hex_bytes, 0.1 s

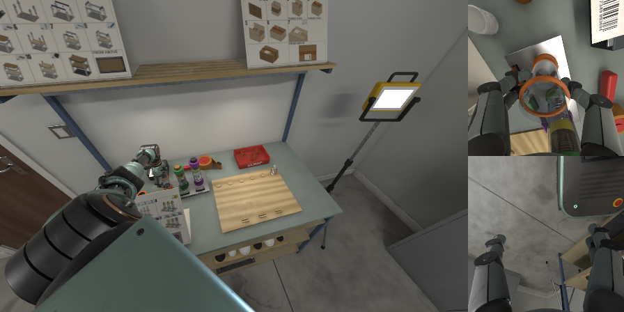R 241 1058 -224, 11 99 9, -79 4 61, 126, tips 0 -75 146, 12 74 147, -12 74 147. L -411 744 573, 0 100 0, 8 0 100, 46, tips 0 31 145, 12 -32 147, -12 -31 147. Base. Head 35 43. Camera 1699, 0 69 73, 100 0 0

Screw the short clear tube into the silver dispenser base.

8008008008008008000008008008008008008008008008008008008008047FE84DC7B8007AE7E480084C7F280083D7F2800800800800800
